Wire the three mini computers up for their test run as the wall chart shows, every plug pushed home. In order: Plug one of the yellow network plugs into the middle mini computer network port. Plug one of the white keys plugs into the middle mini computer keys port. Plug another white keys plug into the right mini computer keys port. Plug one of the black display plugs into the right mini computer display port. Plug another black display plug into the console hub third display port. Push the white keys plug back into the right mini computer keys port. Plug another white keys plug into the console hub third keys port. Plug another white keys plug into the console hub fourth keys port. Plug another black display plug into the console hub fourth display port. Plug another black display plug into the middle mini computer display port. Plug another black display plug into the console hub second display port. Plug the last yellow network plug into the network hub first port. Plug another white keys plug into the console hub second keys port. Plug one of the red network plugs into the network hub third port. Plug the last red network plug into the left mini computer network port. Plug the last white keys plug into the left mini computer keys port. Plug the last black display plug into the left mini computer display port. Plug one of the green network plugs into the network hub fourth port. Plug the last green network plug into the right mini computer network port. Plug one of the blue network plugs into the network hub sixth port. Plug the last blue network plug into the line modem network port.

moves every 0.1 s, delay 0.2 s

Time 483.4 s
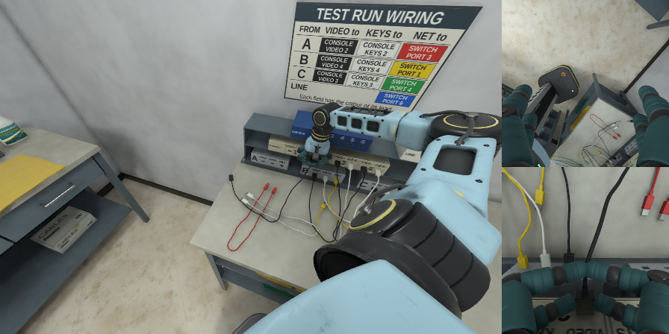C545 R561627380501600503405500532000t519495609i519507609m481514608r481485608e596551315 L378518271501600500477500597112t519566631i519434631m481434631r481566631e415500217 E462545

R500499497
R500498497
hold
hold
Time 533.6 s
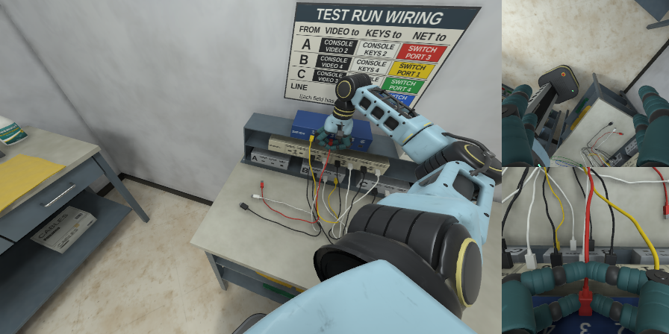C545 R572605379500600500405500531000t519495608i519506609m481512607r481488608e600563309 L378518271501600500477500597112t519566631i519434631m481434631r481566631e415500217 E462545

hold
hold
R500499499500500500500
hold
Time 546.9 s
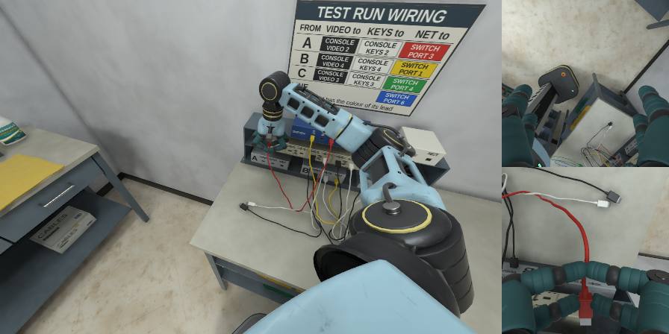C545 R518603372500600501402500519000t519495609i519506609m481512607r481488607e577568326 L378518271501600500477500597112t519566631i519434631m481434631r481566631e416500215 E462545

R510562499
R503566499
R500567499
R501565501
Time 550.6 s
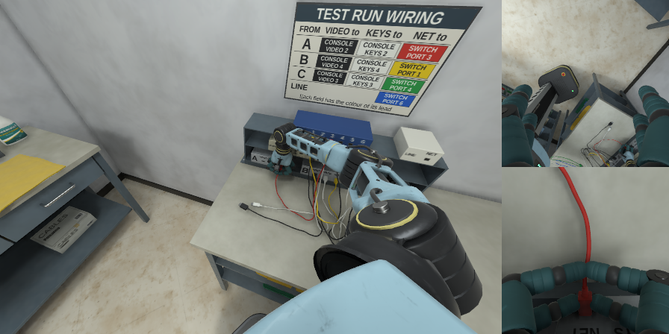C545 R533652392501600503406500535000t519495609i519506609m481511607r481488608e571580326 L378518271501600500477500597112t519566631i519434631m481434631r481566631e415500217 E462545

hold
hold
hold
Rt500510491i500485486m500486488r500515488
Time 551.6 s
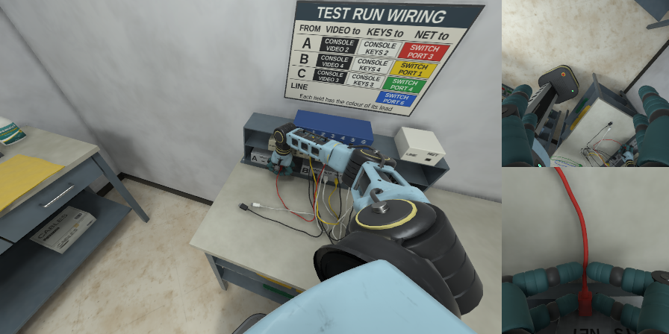C545 R533652390501600503406500535006t519488608i519511608m481514608r481485608e572580325 L378518271500600500477500597112t519566631i519434631m481434631r481566631e415500215 E462545

hold
R500496498m500499500r500501500
R500489496
R497484490t500497500i500504500m500503500r500497500
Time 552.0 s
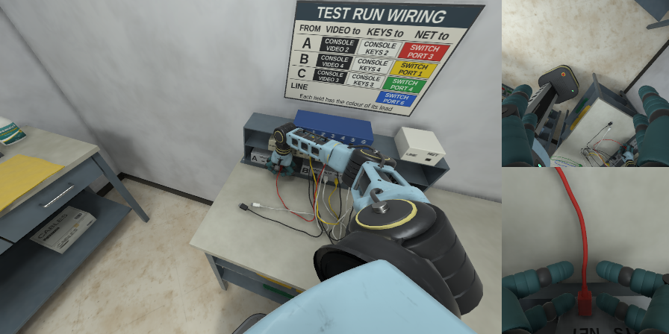C545 R533652390501600503406500535019t519482609i519518609m481518609r481482609e572580325 L378518271500600500477500597112t519566631i519434631m481434631r481566631e415500215 E462545

R493481480
R490474473
R491462472
R493448477
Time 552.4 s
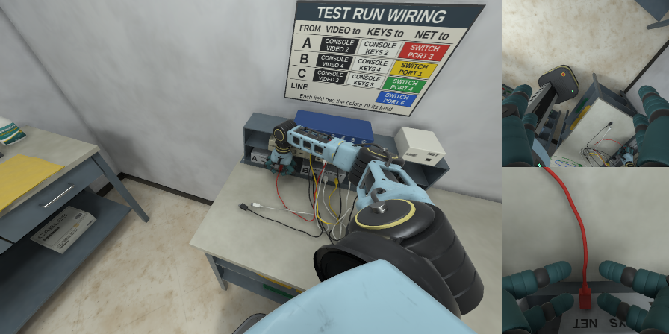C545 R531647386501600503406500535025t519480609i519521609m481520609r481480609e575578324 L378518271500600500477500597112t519566631i519434631m481434631r481566631e415500215 E462545

R496435486
R498427493
R499423497
R497426492498494500500
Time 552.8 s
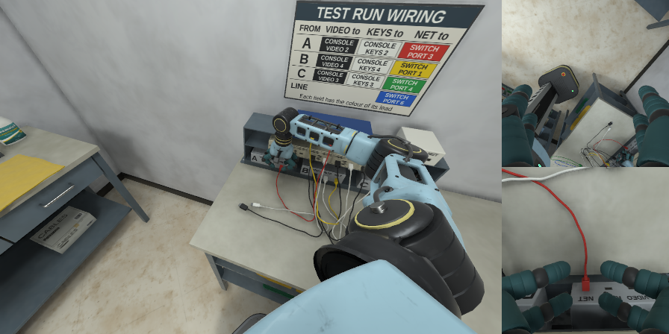C545 R529629380501600504406500535026t519479609i519521609m481521609r481479609e582571323 L378518271500600500477500597112t519566631i519434631m481434631r481566631e415500215 E462545

R493432484498483500500
R488448474498470500500
R486469468498458500500
R486489467498451500500
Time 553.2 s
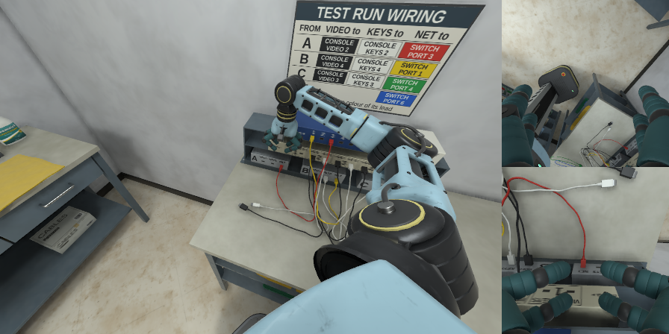C545 R528605377500600503403500524026t519479609i519521609m481521609r481479609e582565323 L378518271500600500477500597112t519566631i519434631m481434631r481566631e415500215 E462545

R487502469497448499500
R488510473497447499500
R489514476497446499500
R489518478497446499500
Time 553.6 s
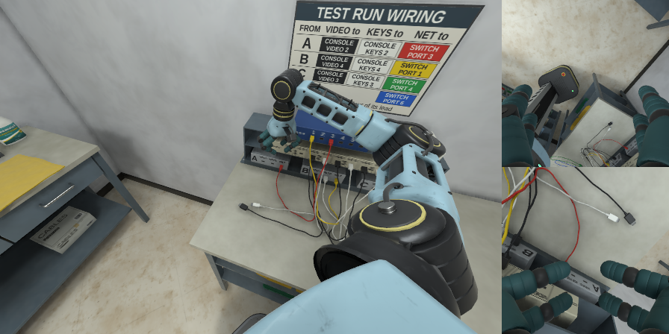C545 R523601366500600501405500468026t519479609i519521609m481521609r481479609e584563323 L378518271500600500477500597112t519566631i519434631m481434631r481566631e415500215 E462545

R489523479498447499500
R487531480498450499500
R486541479499455499500e495510501
R486552480499466499500e494513501
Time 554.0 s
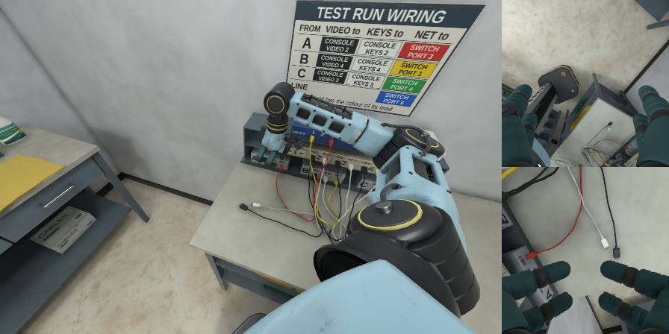C545 R519608359502600499443500418026t519479609i519521609m481521609r481479609e584564323 L378518271500600500477500597112t519566631i519434631m481434631r481566631e415500215 E462545

R487563482500480499500
R491568485500492500500
R494567489
R496560492
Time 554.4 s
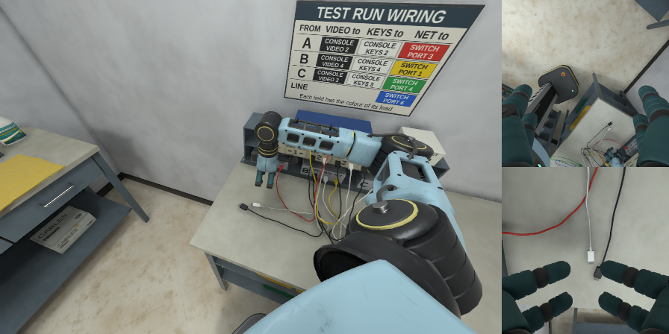C545 R515626353504600499477500403026t519479609i519521609m481521609r481479609e583569323 L378518271500600500477500597112t519566631i519434631m481434631r481566631e415500215 E462545

R497551494
R498541495
R499531496
R500521497
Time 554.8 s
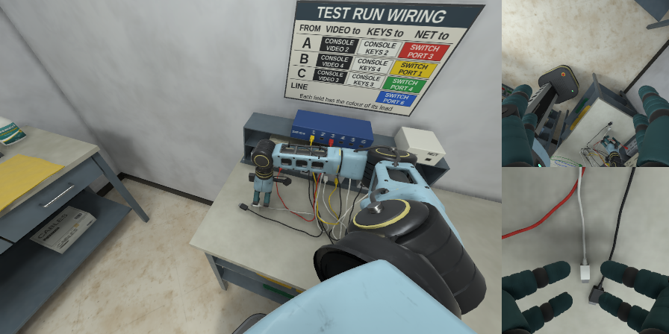C545 R513647351504600498478499403026t519479609i519521609m481521609r481479609e580576322 L378518271500600500477500597112t519566631i519434631m481434631r481566631e415500215 E462545

hold
hold
hold
hold
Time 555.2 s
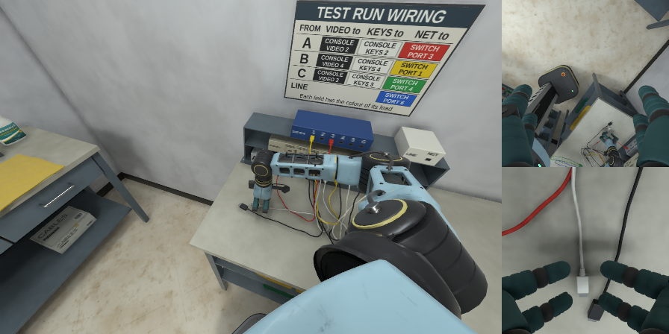C545 R513654350503600499477499403026t519479609i519521609m481521609r481479609e579579321 L378518271500600500477500597112t519566631i519434631m481434631r481566631e415500215 E462545

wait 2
R500507501500499500500t500502499i500498499m500498499r500502499
R500514503501498500500t500503498i500495497m500495497r500505497
R500518503t500501499i500498499m500498499r500502499
R500518501t500500501i500500501m500500501r500500501
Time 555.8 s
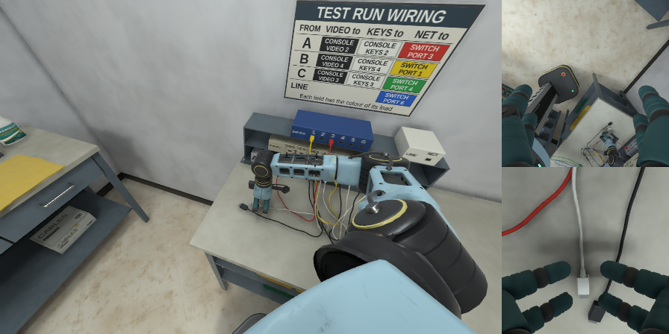C545 R513655350503600499478500403024t519480609i519521609m481520609r481480609e579580321 L378518271500600500477500597112t519566631i519434631m481434631r481566631e415500215 E462545

R501515499500499500500t500499501
R501512499i500501501
R501508499
R500506499
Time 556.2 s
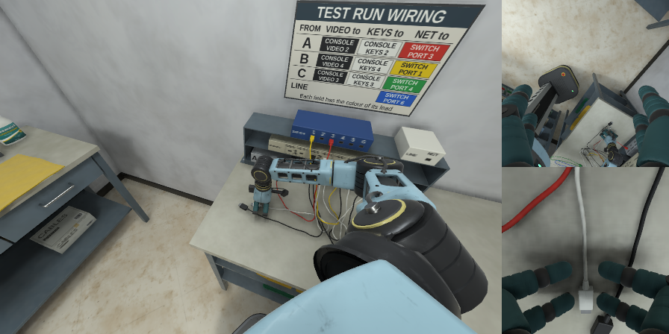C545 R513661351504600499479500402023t519481609i519520609m481519609r481481609e577582321 L378518271500600500477500597112t519566631i519434631m481434631r481566631e415500215 E462545

hold
Rr500499500
hold
Rt500505500i500495500m500496501r500504501
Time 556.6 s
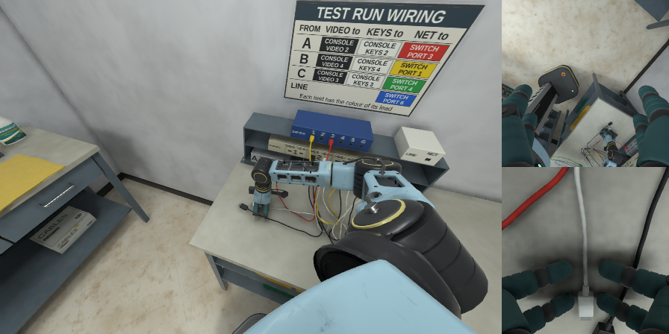C545 R513663351503600499479500402023t519480609i519520609m481519609r481481609e577583321 L378518271500600500477500597112t519566631i519434631m481434631r481566631e415500215 E462545

Rm500496501r500504501
Rt500505500i500495500m500496501r500504501
Rt500505500i500495500m500496501r500504501
Rt500505500i500495500m500498501r500502501
Rt500505500i500495500m500501500r500499500
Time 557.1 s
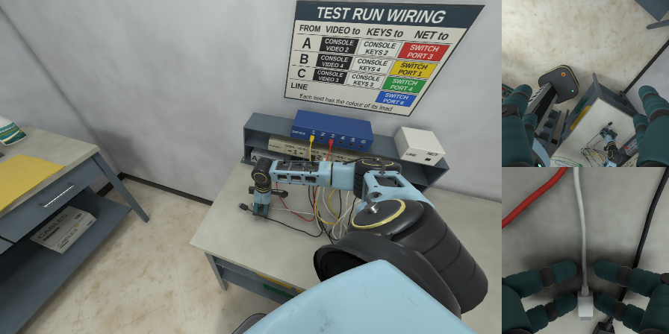C545 R513663351503600499479500402014t519485609i519515609m481515608r481484608e577583321 L378518271500600500477500597112t519566631i519434631m481434631r481566631e415500215 E462545

Rt500505500i500495500m500501500r500499500
Rt500505500i500495500
Rt500505500i500495500
Rt500505500i500495500
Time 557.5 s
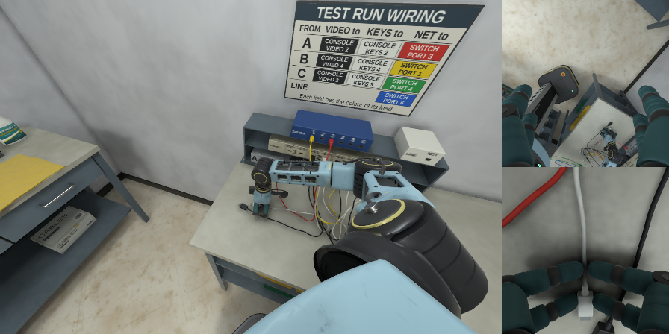C545 R513663351503600499479500402002t519491609i519510609m481515608r481485608e577583321 L378518271500600500477500597112t519566631i519434631m481434631r481566631e415500215 E462545

Rt500505500i500494500
Rt500502499i500496499
Rt500506495i500492493m500492496r500508496
Rt500510491i500485487m500485490r500515490
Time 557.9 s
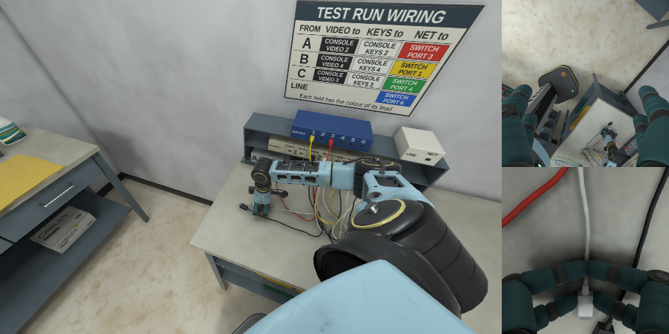C545 R513663351503600499479500402000t519495611i519507611m481515609r481484609e577584321 L378518271500600500477500597112t519566631i519434631m481434631r481566631e415500216 E462545

Rt500513487i500481481m500482485r500519485
Rr500517486
hold
hold
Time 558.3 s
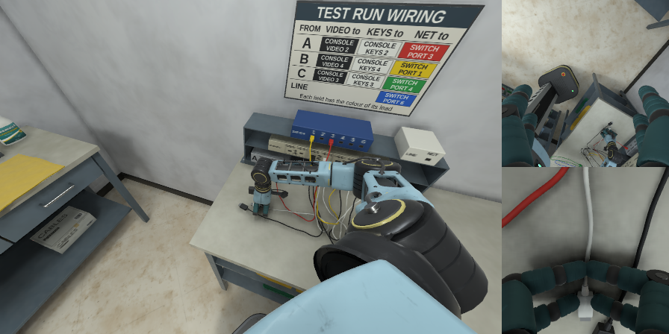C545 R513663351504600499479500402000t519495610i519507610m481513608r481487608e576584321 L378518271500600500477500597112t519566631i519434631m481434631r481566631e415500215 E462545

hold
R501494499
R501487499
R501476500
R501467500
R501457501
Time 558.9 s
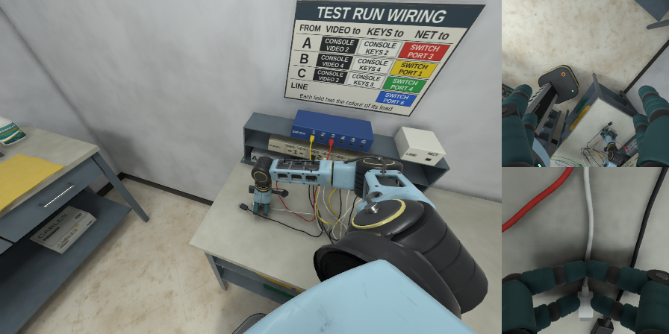C545 R513661351503600499479500402000t519495609i519507609m481513608r481487608e577583320 L378518271500600500477500597112t519566631i519434631m481434631r481566631e415500215 E462545

R501449501
R501440502
R501434502
R502430502
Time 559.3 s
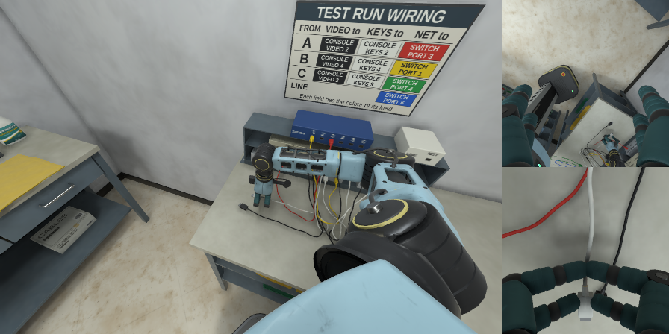C545 R513646352503600500479500402000t519495609i519507609m481513608r481487608e580577321 L378518271500600500477500597112t519566631i519434631m481434631r481566631e415500215 E462545

R502431503500503500500
R503440506500516500500
R504451509500530501500
R504463511500540501500
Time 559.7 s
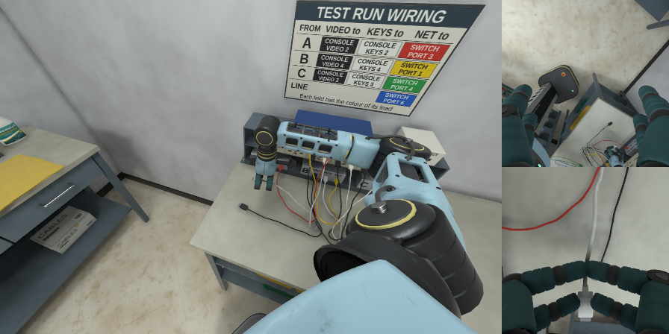C545 R514623353503600500477501403000t519495609i519507609m481513608r481487608e582570322 L378518271500600500477500597112t519566631i519434631m481434631r481566631e415500215 E462545

R503471511500544502500
R502476511500545502500
R502479512501546501500
R501480513501546501500
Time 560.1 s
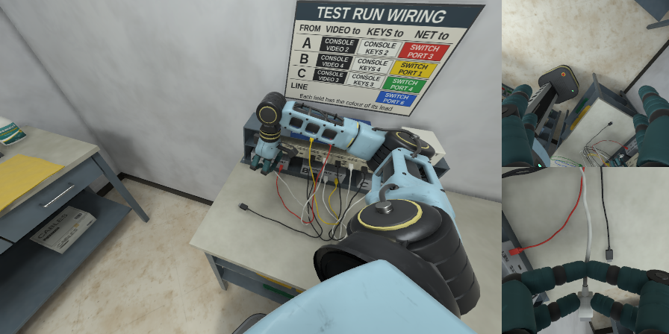C545 R515610357501600499436500423000t519495609i519507609m481513608r481487608e582567323 L378518271500600500477500597112t519566631i519434631m481434631r481566631e415500215 E462545

R501482515502546501500
R501485518502545501500e490500506
R502488521502545500500e488500507
R503494526502545500500
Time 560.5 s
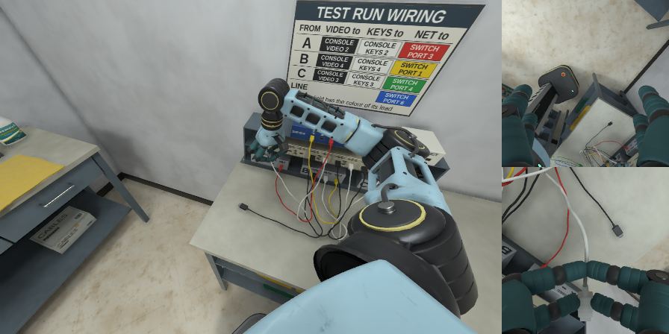C545 R515603363499600501404499474000t519495609i519507609m481513608r481487608e580567325 L378518271500600500477500597112t519566631i519434631m481434631r481566631e415500215 E462545

R503503528502544500500
R504524526502534500500
R504544520502522499500
R503560511502511499500
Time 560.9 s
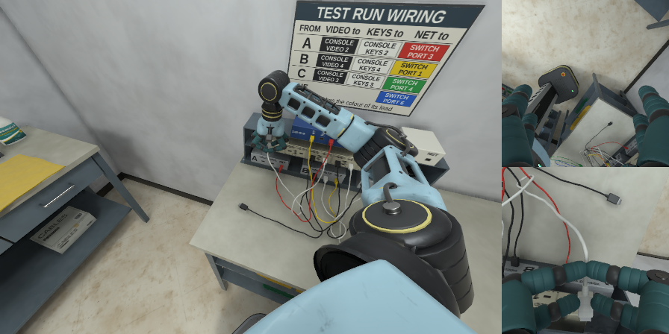C545 R516604373500600502403500524000t519495609i519507609m481513608r481487608e575568327 L378518271500600500477500597112t519566631i519434631m481434631r481566631e415500215 E462545

R502567504
R501570500
R501569500
R503565506
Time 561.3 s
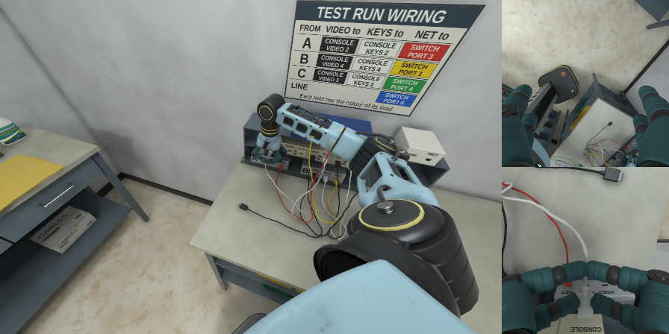C545 R517623376502600503406501534000t519495609i519507609m481513608r481487608e575573326 L378518271500600500477500597112t519566631i519434631m481434631r481566631e415500215 E462545

R505558512
R508545518
R509533522
R509521521
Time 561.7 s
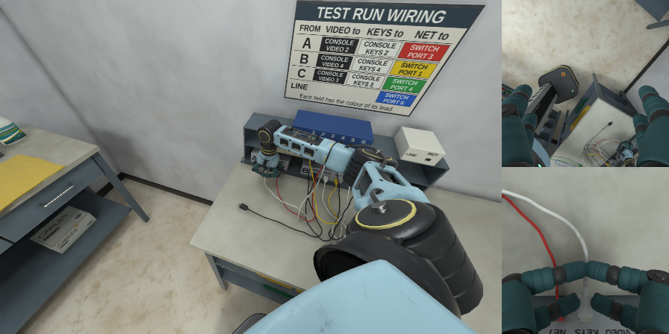C545 R518645379501600503406500534000t519495609i519507609m481513608r481487608e572580325 L378518271500600500477500597112t519566631i519434631m481434631r481566631e415500215 E462545

R507513517
R505506510
R502502504
hold
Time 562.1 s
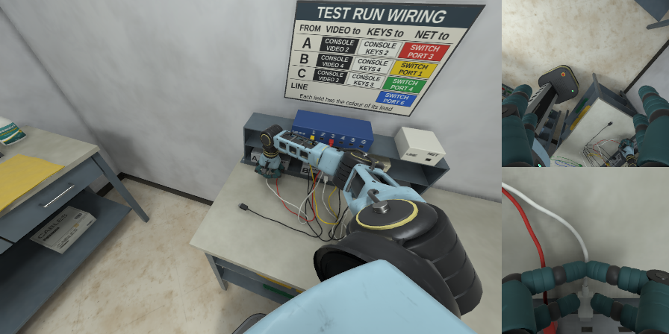C545 R520652386501600503406500534000t519495609i519507609m481513608r481487608e567583325 L378518271500600500477500597112t519566631i519434631m481434631r481566631e415500215 E462545

hold
hold
R501498502
R501498505499499501500
R502498507
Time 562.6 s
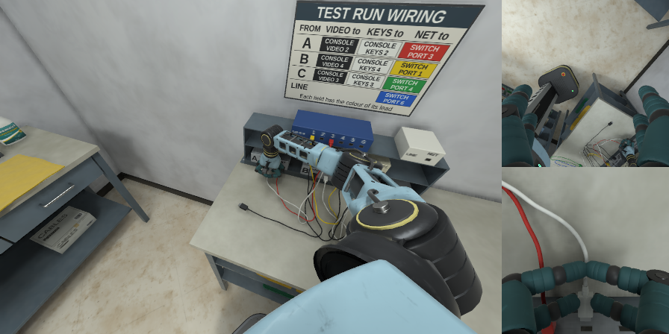C545 R521653387501600504406500533000t519495609i519507609m481513608r481487608e566583325 L378518271500600500477500597112t519566631i519434631m481434631r481566631e415500215 E462545

R502498507
R502499506500500500500
R503498506
R503498506
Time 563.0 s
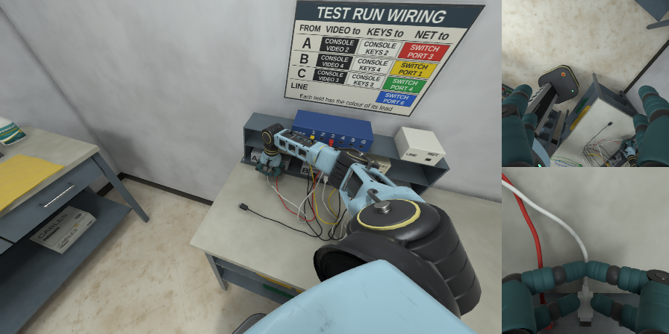C545 R521652389500600502405499532000t519495609i519507609m481513608r481487608e564583326 L378518271500600500477500597112t519566631i519434631m481434631r481566631e415500215 E462545

R503498506
R503498507
R504498509
R504499510
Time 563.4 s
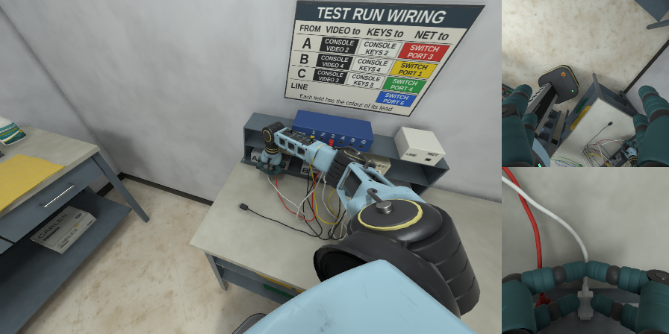C545 R522652392500600502405500532000t519495609i519507609m481513608r481487608e563583327 L378518271500600500477500597112t519566631i519434631m481434631r481566631e415500215 E462545

R504500510
hold
R503499505m500484487
R502499502
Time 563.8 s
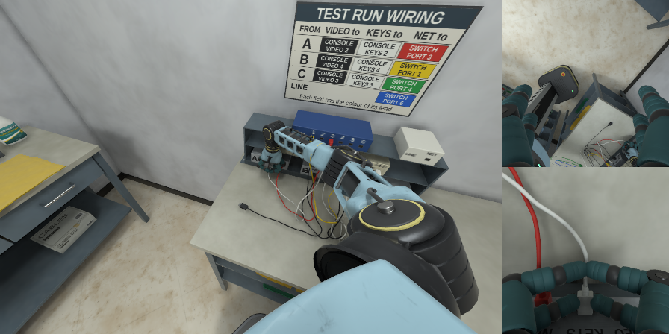C545 R523652394501600502405500533000t519495609i519507609m481512607r481487608e561583328 L378518271501600500477500597112t519566631i519434631m481434631r481566631e415500216 E462545

R501500498
R500500498
hold
hold
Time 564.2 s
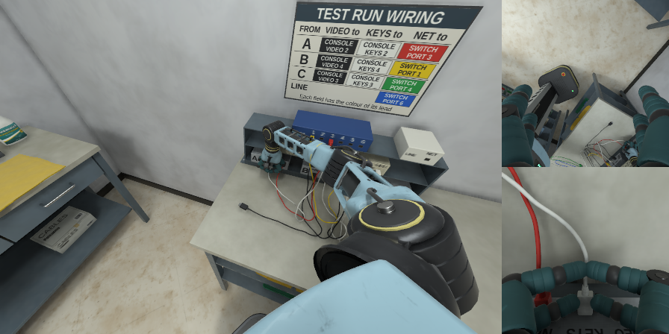C545 R522652394501600503405500533000t519495609i519507609m481512607r481487608e561583328 L378518271501600500477500597112t519566631i519434631m481434631r481566631e415500216 E462545

hold
hold
hold
Rt500510490i500484485m500485489r500515488
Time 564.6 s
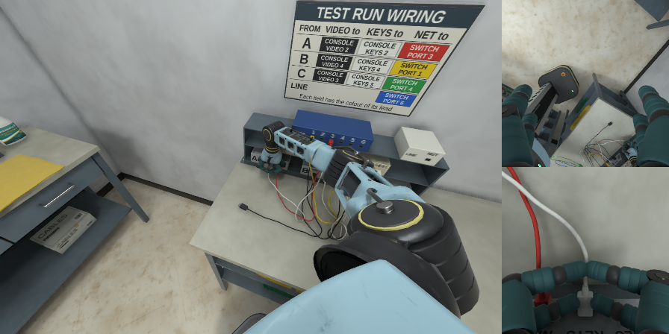C545 R522652393501600503405500533000t519495609i519507609m481512607r481487608e562583327 L378518271500600500477500597112t519566631i519434631m481434631r481566631e415500215 E462545

Rt500501495i500494492m500493494r500508494
Rt500491499i500507498m500502500r500498500
Rt500489500i500512500m500506501r500495501
Rt500488502i500513502m500506502r500495501
Rt500493501i500508502r500496501
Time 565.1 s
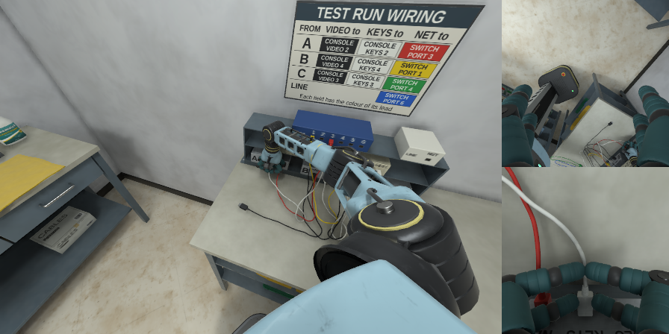C545 R522652393500600503405500533002t519490608i519509607m481514608r481485608e562583327 L378518271500600500477500597112t519566631i519434631m481434631r481566631e415500215 E462545

Ri500503501m500502501r500498501
Rt500499500
R500495497t500501500m500499500r500501500
R500490496t500501500
R498484491t500496500i500505500m500504500r500496500
